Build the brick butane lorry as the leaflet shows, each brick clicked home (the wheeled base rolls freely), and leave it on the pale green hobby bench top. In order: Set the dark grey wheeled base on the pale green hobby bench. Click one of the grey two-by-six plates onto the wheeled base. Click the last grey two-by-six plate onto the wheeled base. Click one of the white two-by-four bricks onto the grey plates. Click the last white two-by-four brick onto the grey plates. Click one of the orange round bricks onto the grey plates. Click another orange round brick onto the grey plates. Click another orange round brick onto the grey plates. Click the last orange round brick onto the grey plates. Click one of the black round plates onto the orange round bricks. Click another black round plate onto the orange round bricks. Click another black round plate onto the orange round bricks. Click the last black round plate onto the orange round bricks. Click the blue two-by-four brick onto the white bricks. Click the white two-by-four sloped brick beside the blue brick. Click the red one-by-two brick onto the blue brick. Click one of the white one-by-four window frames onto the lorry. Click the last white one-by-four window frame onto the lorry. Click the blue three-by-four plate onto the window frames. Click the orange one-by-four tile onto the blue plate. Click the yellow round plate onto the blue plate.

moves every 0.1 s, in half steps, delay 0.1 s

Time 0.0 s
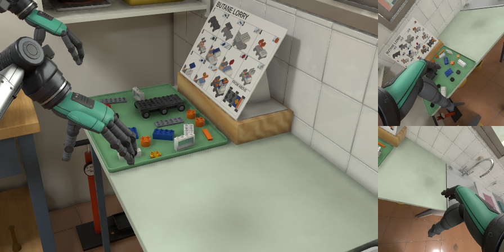C529 R463608411500600500600500509096t515488623i521606624m504606625r487607622l472604602e419588330 L416601514500600500400500490096t515512623i521394624m504394625r487393622l472396602e335614521

hold
B502501500
B507504501
B513509502
B520513503
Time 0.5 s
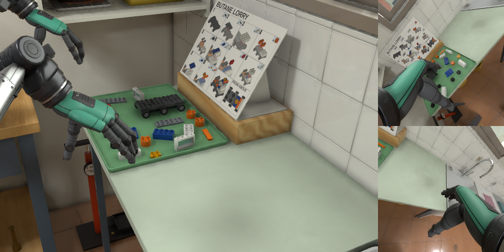C529 R465608412500600500600500510096t515488623i521606624m504606625r487607622l472604602e421588333 L417600515500600501400501490096t515512623i521394624m504394625r487393622l472396602e337614523

L506504506 B526517503
R505502504 B531520504
B535523505
B538525505
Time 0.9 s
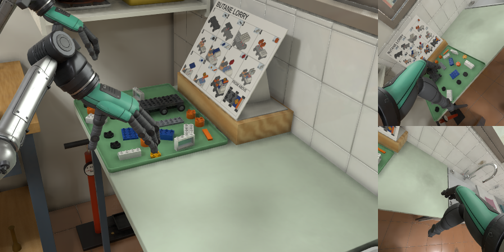C529 R477608424500600500599500511096t515488623i521606624m504606625r487607622l472604602e434589343 L428601526500600500401500489096t515512623i521394624m504394625r487393622l472396602e347614532

B540527505
B541527506
B540526506
B538525505
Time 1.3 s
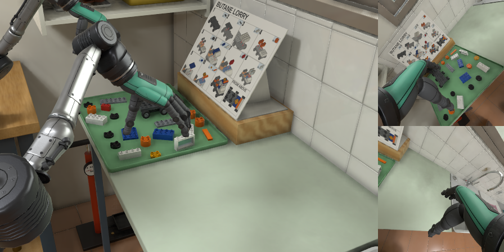C529 R490608438500600500599500512096t515488623i521606624m504606625r487607622l472604602e446588354 L440601539500600500401500487096t515512623i521394624m504394625r487393622l472396602e357614542

B535523505
B532521504
B527518504
B521514503
